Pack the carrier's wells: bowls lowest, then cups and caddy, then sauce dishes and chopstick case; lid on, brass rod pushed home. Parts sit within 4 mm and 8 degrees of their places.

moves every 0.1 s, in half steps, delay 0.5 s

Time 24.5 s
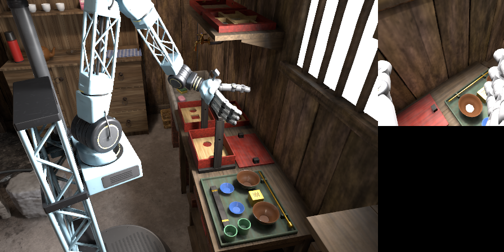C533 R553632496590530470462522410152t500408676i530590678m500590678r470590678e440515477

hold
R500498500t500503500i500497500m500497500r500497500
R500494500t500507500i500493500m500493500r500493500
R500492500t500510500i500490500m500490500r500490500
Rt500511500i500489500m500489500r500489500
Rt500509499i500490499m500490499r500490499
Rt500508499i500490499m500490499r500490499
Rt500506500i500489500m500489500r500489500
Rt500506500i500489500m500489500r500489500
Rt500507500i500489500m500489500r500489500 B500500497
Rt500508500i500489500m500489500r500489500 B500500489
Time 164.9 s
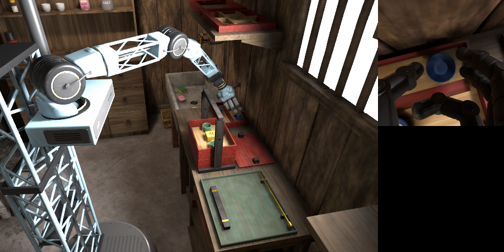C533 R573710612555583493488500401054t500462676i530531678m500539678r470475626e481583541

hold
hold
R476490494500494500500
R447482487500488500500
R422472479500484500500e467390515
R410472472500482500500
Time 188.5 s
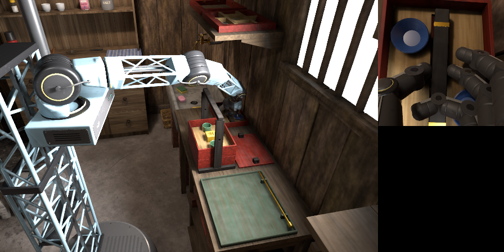C533 R563719623495582557599496514022t500473676i530531678m500519679r470475625e505599507

Rm500493498
R500498500498498501500t500501500m500492497
R498498501
R498498501498496501500
R498498501500496500500
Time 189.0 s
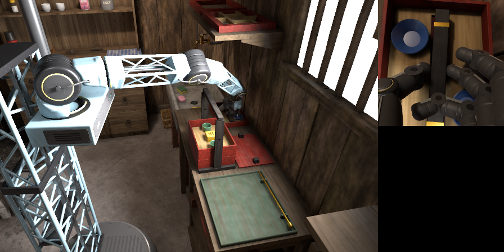C533 R563719623496582557599495514023t500472677i530531678m500518679r470475625e506599507

R500498500500496500500
R498500501500496500500
R498498501498496501500
hold
R500498500500498500500
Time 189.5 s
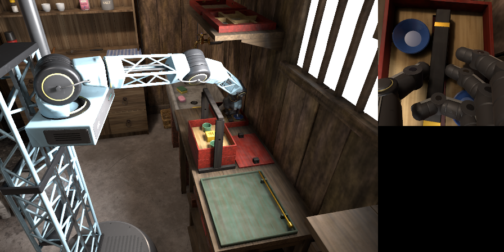C533 R562718623494583556599496516023t500470678i530531678m500516679r470475625e505599508

hold
hold
hold
R500496500
R500494500
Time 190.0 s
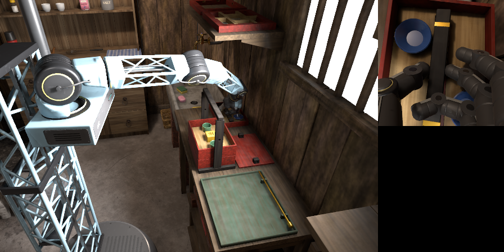C533 R562718624493583555598496519023t500470678i530531678m500516678r470475625e505600509

R502494499499498502500
hold
R502500501499498502500
R502498501499498502500
R502498501499498504500
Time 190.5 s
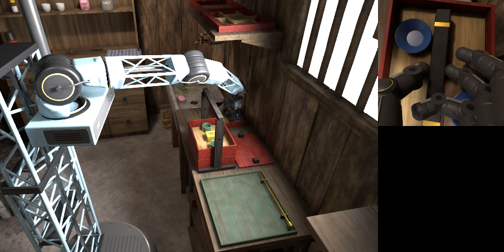C533 R562718624492583556598496519023t500470678i530531678m500516678r470475625e505600509

hold
R502500499499498502500
R502500499499498502500
R502502499499498502500
R500504500501498502500
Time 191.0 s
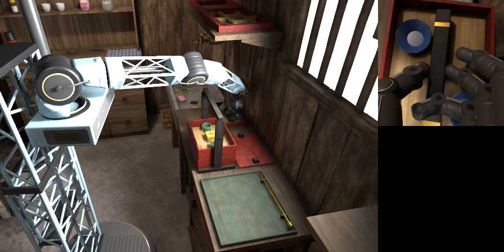C533 R563717624489583554598499521023t500470678i530531678m500516678r470475625e503603511

hold
R500500500
hold
hold
hold
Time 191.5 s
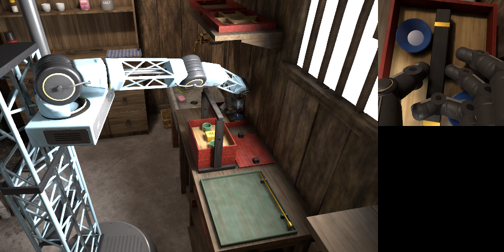C533 R563718624486583554597501523023t500470678i530531678m500516678r470475625e502606512

R499502498
R499506498
R499506498
R499504498
hold
R498502499
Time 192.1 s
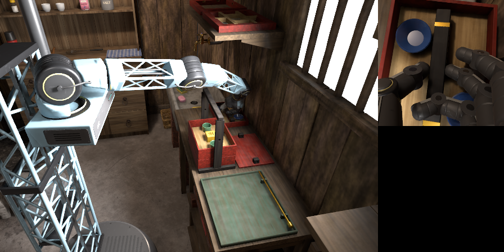C533 R563718624486583554597501523023t500470678i530531678m500516678r470475625e501607513

hold
R498502501
R500504500t500502500m500497499
R500506500m500496499
Rt500501500m500495498
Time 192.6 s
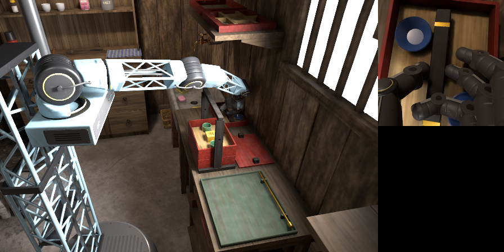C533 R563719624486583554597501523023t500470678i530531678m500516678r470475625e501608513

Rm500493498
Rm500492497
Rm500492497
Rt500501500
Rt500501500
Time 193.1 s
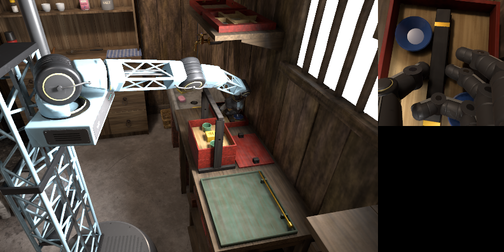C533 R563720624486583554597502523023t500470678i530531678m500516679r470475625e501609513

hold
Rt500501500
hold
Rt500500501
hold
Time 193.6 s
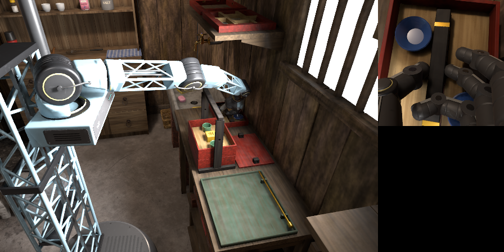C533 R563720624486583554597502523022t500469678i530531678m500515678r470475625e501609513

hold
hold
hold
Rt500501500m500495498
Rm500496499
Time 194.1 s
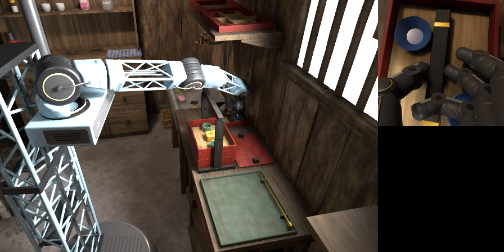C533 R563719624486583554597502523023t500469678i530531678m500515678r470475625e501609513

Rm500497499
Rt500500501
Rm500498499
Rm500498500
hold
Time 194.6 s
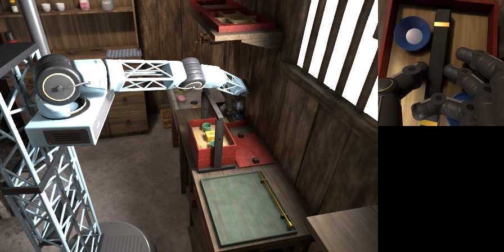C533 R563719624486583554597502523023t500468679i530531678m500514678r470475625e501609513

Rm500500501
Rm500501500
hold
Rm500502499
hold
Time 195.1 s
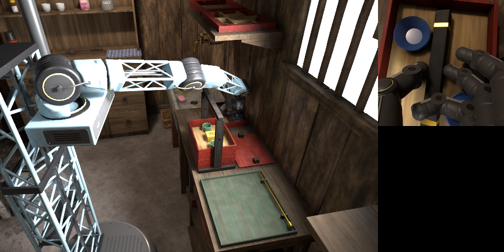C533 R563719624486583554597502523023t500468679i530531678m500514678r470475625e501609513

hold
Rm500499500
hold
hold
R500506500
R500504500m500499500
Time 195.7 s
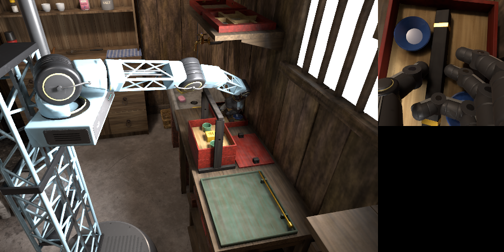C533 R563719624486583554597502523025t500468679i530531678m500516678r470475625e501609513

Rm500498500
hold
Rm500497500
hold
hold
Rt500492499m500504499
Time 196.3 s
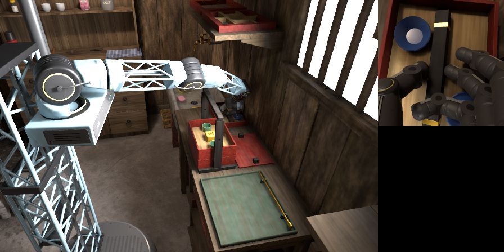C533 R563719624486583554597502523024t500468679i530531678m500515678r470475625e501608513

Rt500493499
Rt500494498
Rt500492499m500504500
Rt500490499m500505500
Rt500487500m500506500
Rt500487501m500506501
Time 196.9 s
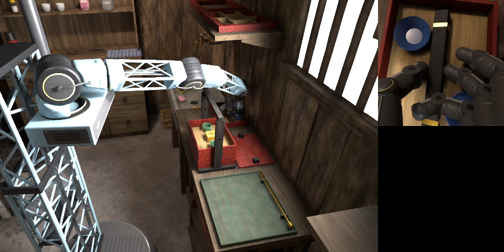C533 R563719624486583554597502523028t500465679i530531678m500516678r470475625e501608513

Rt500493502m500505501
Rt500500502
Rt500504502
Rt500507502
Rt500509501
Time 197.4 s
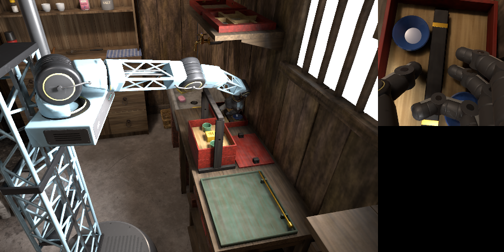C533 R563720624486583554597502523046t500453678i530531678m500523678r470475625e501609513

Rt500513499
R501490498t500513498
R503466495t500510498
R506448492500500500500t500504498
R504444491t500500498
R502462491t500499498
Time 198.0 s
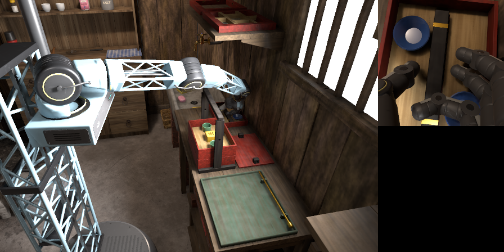C533 R563719624486583554597502523048t500455680i530531678m500526678r470475625e501608513

R501480496
Rt500500499
hold
hold
R492500525495498497500t500503499i500499500m500497499r500513527
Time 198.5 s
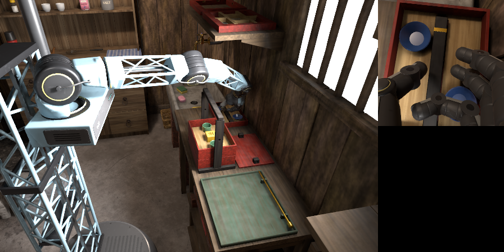C533 R563710622486583554597502523038t500465678i530531678m500526678r470475625e505597509

R483502552488498493500t500506500i500495500m500497500r500548553
R467504579480498487500
R460504585475498482500t500505500i500495500m500499500e424534603
R459500571473500476500t500506500i500496500e432508588
R462500551476504471500t500503499i500499500m500498499r500503501
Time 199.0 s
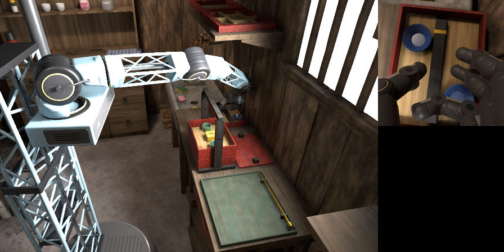C533 R564709622486583553597502523038t500465676i530531678m500526678r470475626e504597510

R466494530481506466500t500502500m500500499r500501500
R469494506484508465500t500502500i500499500m500501500
R470494489486510464500m500501500
R472494479488510464500
R471490468488510464500i500499500
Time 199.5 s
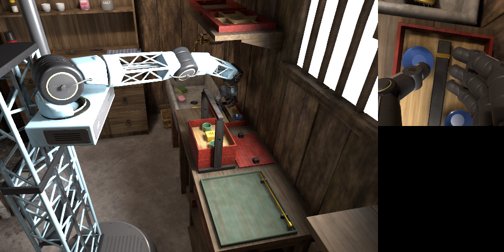C533 R555710639497593537597494525028t500472676i530525678m500523678r470522678e489599532

R473486460488512464500e403416571
R474480455491512467500e396430569
R471480454492510469500e385444568
R468476450492510471500e379458567
R465476445493508473500e376468562
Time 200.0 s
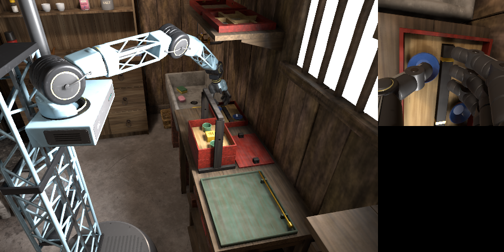C533 R548709639527593525593468520025t500475676i530524678m500523678r470523678e477574544

R464478441494508477500e374480556
R471494452495506483500e394502547
R480516470496506486500e426526534
R490526486e460532521
R497516495
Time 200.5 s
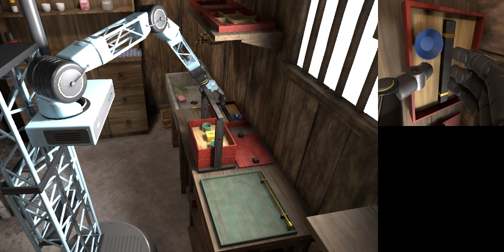C533 R542704627552584516583446515025t500475676i530523678m500523678r470523678e450559560

hold
hold
hold
hold
hold
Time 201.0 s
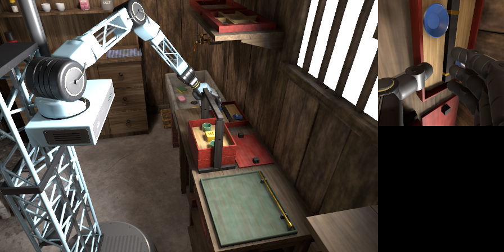C533 R537705618561578512577437513025t500475676i530523678m500523678r470523678e433562568

R503500495
hold
hold
hold
R499518498
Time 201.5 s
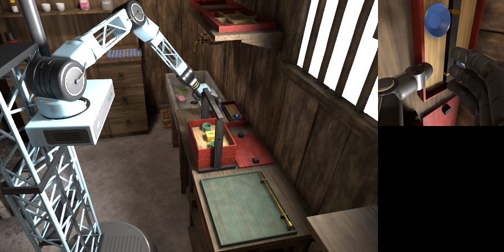C533 R537705618562578511577437513025t500475676i530523678m500523678r470523678e433562568

R499536498
R498552499
R499550502
R498548499
R499540498
R500532500
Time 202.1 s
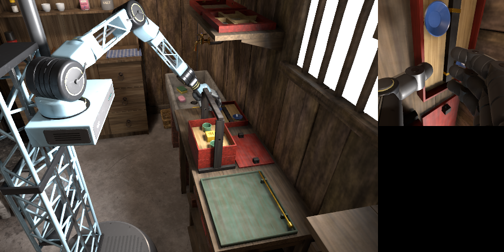C533 R537708617561578511577438513025t500475676i530523678m500523678r470523678e433565568

R500524500
R500512500
hold
hold
hold
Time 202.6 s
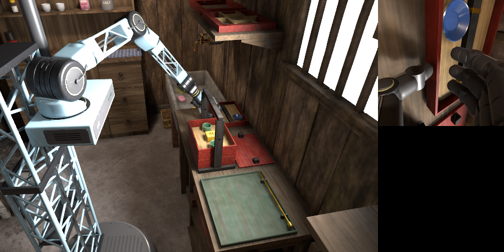C533 R537720617561578511577438513025t500475676i530523678m500523678r470523678e433576570

hold
R500500500
hold
R501500502
hold
